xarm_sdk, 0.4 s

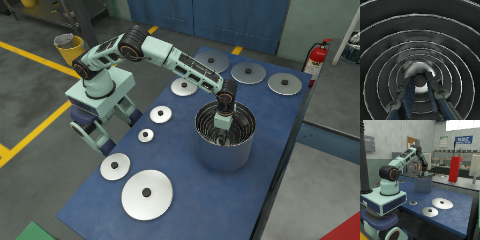R 649 74 94, 0 0 -100, 11 -99 0, 22. Base. Camera 866 -507 971, -39 51 -77, 85 51 -9
arm.set_servo_cartesian([649.1, 74.4, 93.9, -179.8, -0.2, 6.6])
arm.set_gripper_position(138)
base.move(0.0, 0.0, 0.0)

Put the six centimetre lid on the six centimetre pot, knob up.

arm.set_servo_cartesian([649.4, 74.2, 90.9, -180.3, -0.1, 6.6])
arm.set_gripper_position(225)
